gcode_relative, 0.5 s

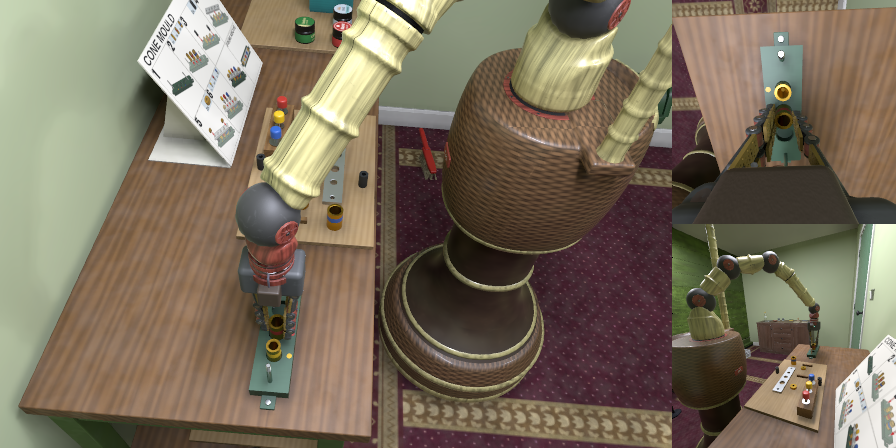R 554 457 61, 0 0 -100, 100 -5 0, 26. Base. Camera 487 881 835, -3 -64 -77, -100 -1 5

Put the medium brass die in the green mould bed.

G91 G1 X-0.4 Y-0.3 Z-5.8 A0.0 B0.0 C0.0 S36.6
